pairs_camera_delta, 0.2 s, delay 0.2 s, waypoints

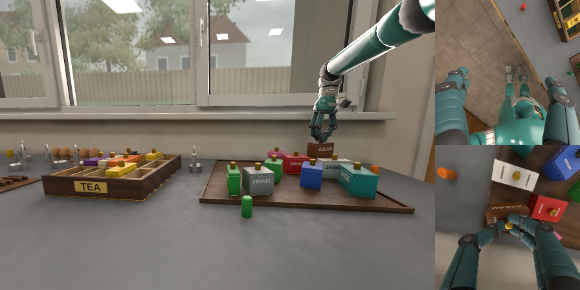R 391 -30 605, -5 99 16, -97 -1 -26, 4, tips 0 -12 145, 12 9 146, -12 9 146. L -378 -220 36, 0 99 16, 69 -12 71, 126, tips 0 75 145, 12 -74 147, -12 -74 147. Base. Head -46 9. Camera 204, 0 -99 -16

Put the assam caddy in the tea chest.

R: position x=-47 y=-60 z=-20 rotation rx=-0.1 ry=+0.2 rz=+0.0 grip=-4 thumb thumb_x=+0 thumb_y=+10 thumb_z=-4 index index_x=+0 index_y=-6 index_z=-2 middle middle_x=+0 middle_y=-9 middle_z=-3 | L: position x=+0 y=-1 z=+0 rotation rx=+0.1 ry=+0.0 rz=+0.0 | base forward=+0 left=+0 turn_left=+0.0 | head pan=+0.2 tilt=+0.0
